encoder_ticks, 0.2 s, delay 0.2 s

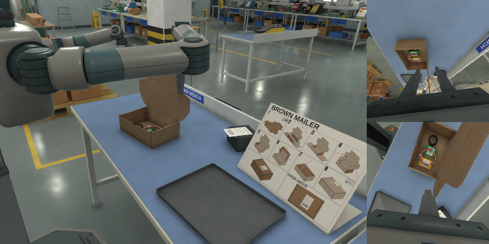R joints 94 33 -87 93 -86 95 -46, 645 -170 264, -1 0 -100, 96 28 -1, 0. L joints 70 48 -60 89 108 -76 -46, 669 197 262, 5 -68 -73, 99 13 -4, 50. Torso joints 754. Base. Camera -146 -1063 684, 61 67 -43, 74 -67 1
3116,2424,1055,3104,1068,3124,1525,0,2842,2592,1370,3062,3278,1186,1526,50,754,0,0,2048

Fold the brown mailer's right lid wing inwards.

3119,2368,1052,2940,1055,3126,1574,0,2840,2570,1386,3029,3305,1166,1439,50,754,0,0,2048
